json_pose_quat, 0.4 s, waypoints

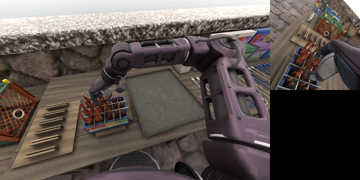R 329 120 214, -9 0 -100, -4 100 0, 22, tips 12 15 104, 13 63 106, 5 37 63, -8 34 56, -17 33 50. Base. Head -1 50. Camera 128 -3 522, 64 -2 -77, -3 -100 0
{"arm": {"position": [0.329, 0.120, 0.214], "rotation": [0.044, 0.021, -0.999, 0.002], "gripper": 0.022, "thumb": [0.012, 0.015, 0.104], "index": [0.013, 0.063, 0.106], "middle": [0.005, 0.037, 0.063], "ring": [-0.008, 0.034, 0.056], "little": [-0.017, 0.033, 0.050]}, "base": [0.000, 0.000, 0.000], "head": [-0.026, 0.872]}

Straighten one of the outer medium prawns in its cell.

{"arm": {"position": [0.325, 0.115, 0.156], "rotation": [0.030, -0.105, -0.994, -0.004], "index": [0.013, 0.064, 0.106]}}
